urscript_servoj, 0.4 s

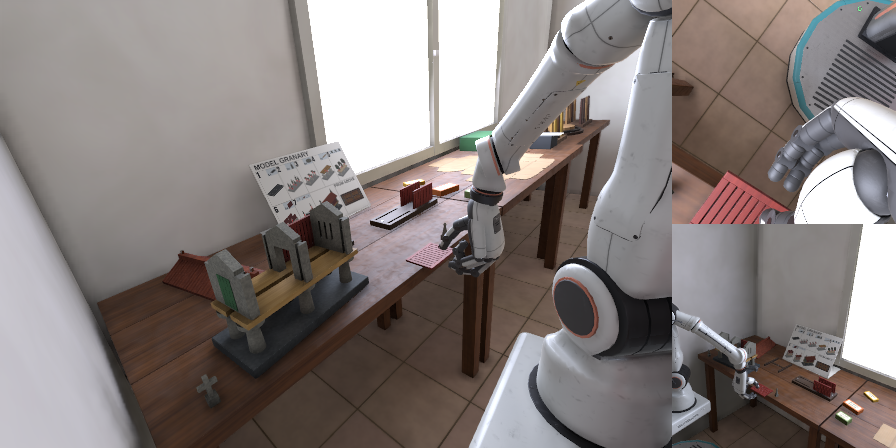R joints 48 -8 138 1 48 117, 387 -274 827, 76 -8 -64, -64 7 -76, 30, tips 21 41 177, 33 92 178, 9 93 178, -14 57 94, -30 56 85. Torso joints 387. Base. Camera 87 458 1255, 64 -67 -38, -75 -65 -13
servoj([0.8329, -0.1461, 2.4168, 0.0115, 0.8330, 2.0364])
rq_move(199)
set_thumb([0.021, 0.041, 0.177])
set_index([0.033, 0.092, 0.178])
set_middle([0.009, 0.093, 0.178])
set_ring([-0.014, 0.057, 0.094])
set_little([-0.030, 0.056, 0.085])
set_torso([0.387])
set_base([0.000, 0.000, 0.0000])

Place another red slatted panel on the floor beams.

servoj([0.8154, -0.0954, 2.4163, 0.0360, 0.7726, 2.0580])
set_thumb([0.022, 0.041, 0.177])
set_index([0.034, 0.093, 0.178])
set_little([-0.031, 0.055, 0.085])
